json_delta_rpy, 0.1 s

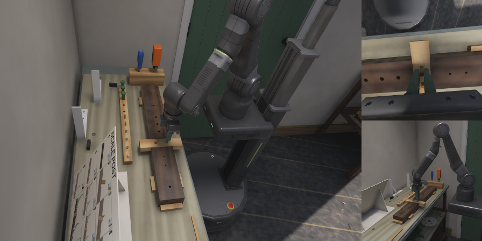R 423 169 101, 0 0 -100, 0 100 0, 9. Base. Camera 645 829 871, -27 -67 -69, -96 21 17

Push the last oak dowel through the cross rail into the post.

{"arm": {"position": {"x": 0.7, "y": -0.6, "z": -3.4}, "rotation": {"roll": 0.1, "pitch": -0.3, "yaw": 0.0}, "grip": 0.00}}
